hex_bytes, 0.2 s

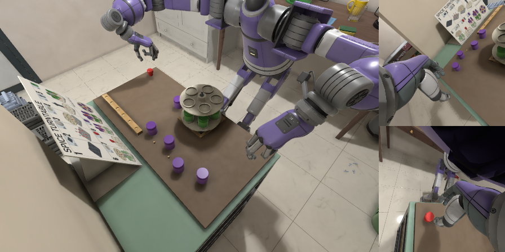R -222 532 852, 1 100 0, 98 -1 20, 44, tips 15 17 124, 24 76 125, 7 76 125, -10 40 66. L 185 448 269, -1 100 0, 94 1 35, 50, tips 15 -14 125, 24 -79 126, 7 -80 126, -10 -41 66. Base. Camera 652, -2 79 62, 100 3 0

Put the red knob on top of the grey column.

81B7F895E7FD81573C8C180080080080080080080080080080080080080080080080080080079A800800800800800800800800800800800800800800800
